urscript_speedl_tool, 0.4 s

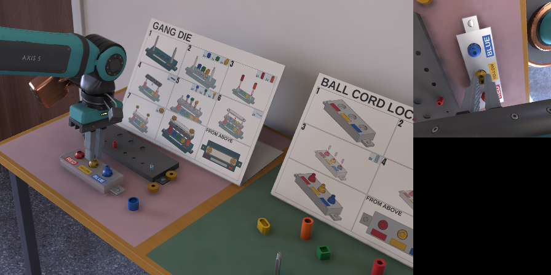R -224 784 1139, -11 99 -12, -66 -16 -73, 9. Camera 837, 2 54 84, 100 -3 0

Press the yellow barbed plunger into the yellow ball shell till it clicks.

speedl(in_tool([-0.001, 0.003, 0.003, 0.20, 0.00, 0.00]), a=5)
rq_move(254)
